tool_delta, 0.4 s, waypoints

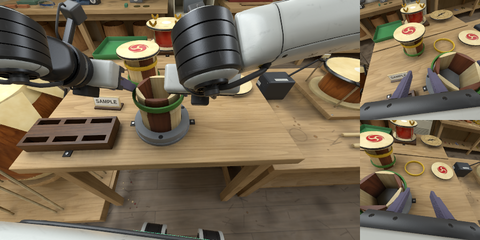R 56 250 319, 12 72 68, 99 -5 -12, 68. L -175 250 349, 7 72 69, 99 2 -13, 52. Base. Head 6 49. Camera 402, 0 76 65, 100 0 0

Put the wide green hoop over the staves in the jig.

R478484520506501500504 L476516521493500501504 B500500500
